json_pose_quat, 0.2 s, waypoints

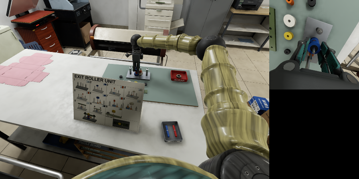R 908 -402 92, -1 0 -100, 85 -53 0, 36. Base. Head -24 46. Camera 125 -34 727, 64 -28 -72, -41 -91 0
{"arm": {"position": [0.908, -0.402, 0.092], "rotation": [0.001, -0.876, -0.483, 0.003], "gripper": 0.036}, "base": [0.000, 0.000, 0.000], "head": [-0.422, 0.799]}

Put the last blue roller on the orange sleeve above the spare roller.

{"arm": {"position": [0.907, -0.402, 0.077], "rotation": [0.000, -0.876, -0.483, 0.001], "gripper": 0.000}, "head": [-0.420, 0.798]}
